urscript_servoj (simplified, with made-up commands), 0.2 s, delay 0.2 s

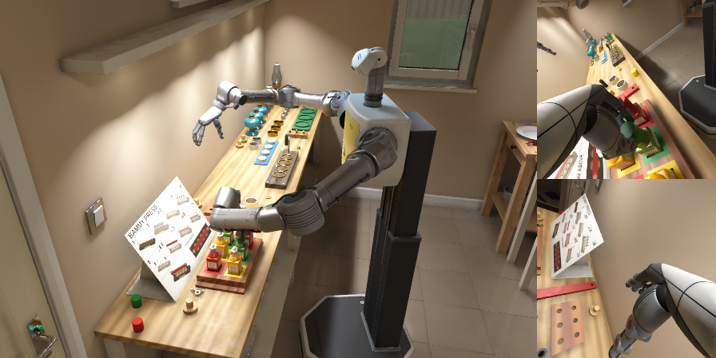R joints 48 68 -35 107 74 -68 16, 682 -334 1164, 0 0 -100, 88 48 0, 104, tips 9 -10 133, 25 112 135, 6 113 135, -11 113 131. L joints 65 60 -84 90 -56 51 101, 546 159 996, 1 0 -100, 20 98 0, 24, tips 15 -28 134, 26 -68 135, 7 -69 135, -11 -44 66. Torso joints 850. Base. Camera 506 1441 1915, -4 -88 -48, -100 5 0
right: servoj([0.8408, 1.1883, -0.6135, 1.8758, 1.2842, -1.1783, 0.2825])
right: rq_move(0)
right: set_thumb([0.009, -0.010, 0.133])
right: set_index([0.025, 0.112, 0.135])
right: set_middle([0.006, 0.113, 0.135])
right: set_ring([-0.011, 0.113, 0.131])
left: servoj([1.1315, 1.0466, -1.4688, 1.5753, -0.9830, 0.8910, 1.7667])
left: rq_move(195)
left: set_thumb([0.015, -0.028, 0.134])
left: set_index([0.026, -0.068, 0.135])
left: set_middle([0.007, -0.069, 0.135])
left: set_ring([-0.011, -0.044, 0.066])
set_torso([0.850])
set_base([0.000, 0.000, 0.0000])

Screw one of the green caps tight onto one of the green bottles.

right: servoj([0.8397, 1.1899, -0.6124, 1.8785, 1.2849, -1.1781, 0.2836])
left: servoj([1.2315, 0.8279, -1.4994, 1.3046, -1.0053, 1.4607, 1.0610])
left: rq_move(233)
left: set_thumb([0.018, -0.064, 0.121])
left: set_index([0.023, -0.050, 0.128])
left: set_middle([0.006, -0.051, 0.127])
left: set_ring([-0.011, -0.046, 0.061])
set_base([0.000, 0.000, -0.0001])
